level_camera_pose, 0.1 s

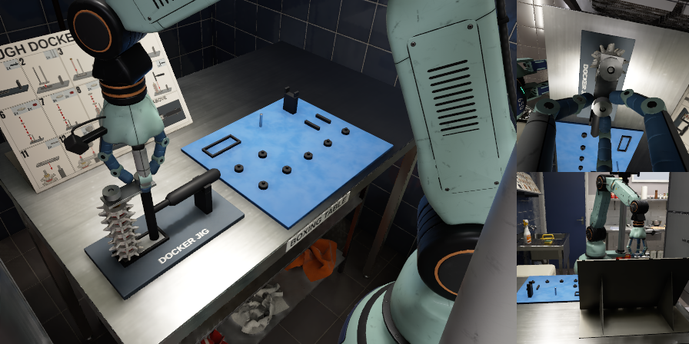R -173 424 482, 0 100 1, -41 -1 91, 30, tips 0 -23 146, 21 7 145, -18 15 146. Base. Camera 598, 3 65 76, 100 -4 0
R457606371500600501459499591030t500500500i500500500m500500500 B500500500

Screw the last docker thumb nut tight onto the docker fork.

R457606371500600501447499585074t500478501i519515501m480509501
